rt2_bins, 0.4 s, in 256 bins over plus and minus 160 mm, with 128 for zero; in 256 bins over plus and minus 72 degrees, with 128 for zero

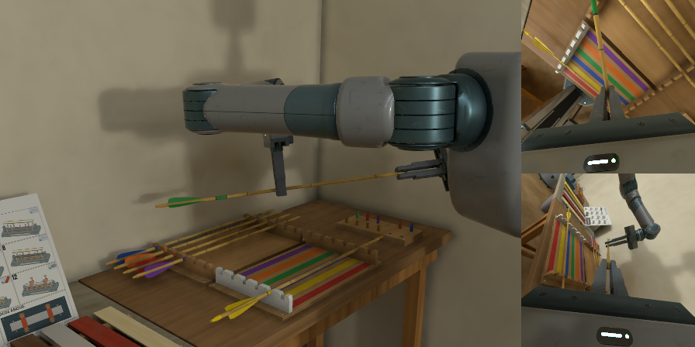R 541 -95 249, 24 97 -10, 57 -5 82, 9. L 621 226 210, -19 -5 -98, 95 -26 -17, 7. Base. Camera -620 803 581, 90 -38 -23, -39 -92 0

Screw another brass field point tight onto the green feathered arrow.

0 128 128 128 150 211 127 255 129 128 128 122 105 131 254 128 128 128
